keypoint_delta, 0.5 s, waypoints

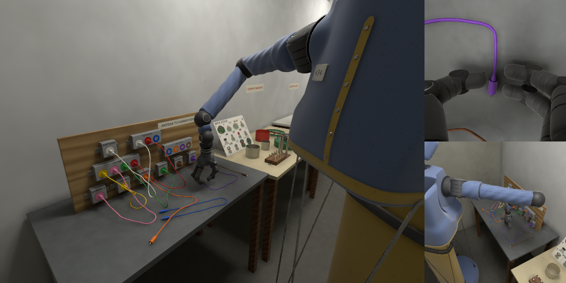R -40 581 1045, -3 100 4, -81 0 -58, 21, tips 0 -22 159, 15 21 160, -15 21 160. Base. Camera 610, 0 31 95, 100 0 0

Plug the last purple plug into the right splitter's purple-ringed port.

R494527510505500501494500501t500500500i500500500m500500500 B500500500
